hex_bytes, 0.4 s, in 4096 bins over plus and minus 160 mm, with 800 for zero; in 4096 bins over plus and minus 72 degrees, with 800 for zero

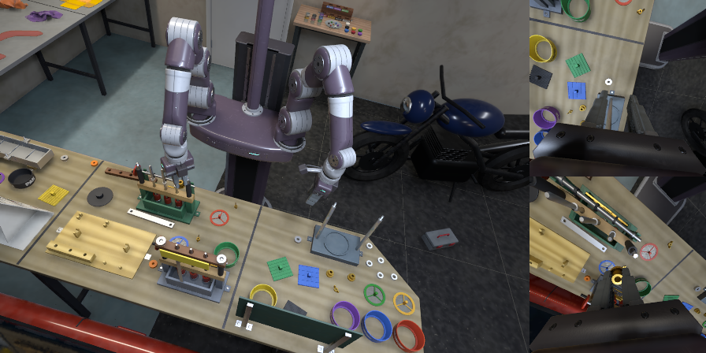R -180 873 668, 1 100 -1, 86 0 52, 18. L 282 859 639, -16 99 5, 24 -1 97, 36. Base. Camera 1132, 10 77 64, 99 -13 0

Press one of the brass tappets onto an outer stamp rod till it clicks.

BB95C86AA800800800FEB8008008008008008009E5800800800
